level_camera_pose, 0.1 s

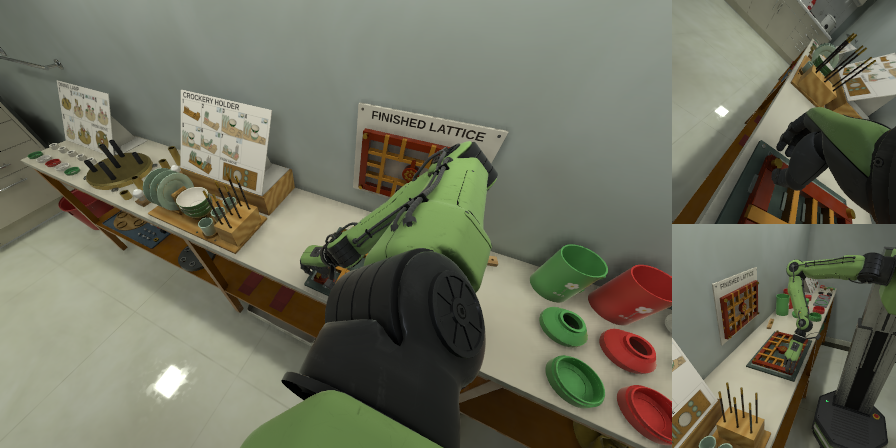R -57 671 402, 10 99 11, -88 4 47, 27, tips 15 26 124, 24 68 125, 6 68 126, -10 40 66. Base. Head -65 48. Camera 728, 0 74 67, 100 0 0
R486668350510599511412504547027t500500500i500500500m500500500r500500500 B500500500 E500500

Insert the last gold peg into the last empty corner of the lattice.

R486661350510599511412504547027 E501500
